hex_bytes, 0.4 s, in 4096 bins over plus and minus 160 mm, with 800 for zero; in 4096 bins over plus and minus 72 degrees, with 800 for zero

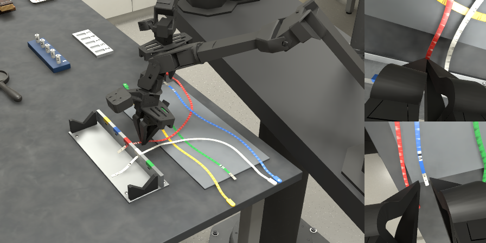R -36 826 1350, 0 100 1, -82 1 -57, 16. L -86 833 1065, -20 97 -14, 57 0 -82, 0. Camera 859, 0 59 81, 100 -1 0

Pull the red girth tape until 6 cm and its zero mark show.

800800800800800800C098087B87E08027F87FAFFF
